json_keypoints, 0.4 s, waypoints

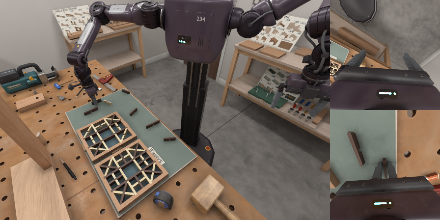R 329 -534 28, 0 0 -100, -50 -86 0, 16. L 330 431 291, 0 0 -100, 0 100 0, 110. Base. Camera 906 192 702, -67 -29 -68, -38 92 -2
{"right": {"points": [329.5, -534.3, 148.1, 338.2, -518.3, 28.1, 320.1, -549.6, 28.1]}, "left": {"points": [330.6, 431.3, 411.0, 330.2, 496.2, 290.9, 330.1, 366.2, 291.0]}, "base": [0.0, 0.0, 0.000]}

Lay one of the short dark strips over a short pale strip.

{"right": {"points": [328.1, -533.3, 165.9, 337.2, -517.5, 46.0, 319.1, -548.7, 45.9]}, "left": {"points": [329.5, 431.8, 411.0, 329.2, 496.7, 291.0, 329.1, 366.7, 291.1]}, "base": [-0.1, 0.0, 0.000]}
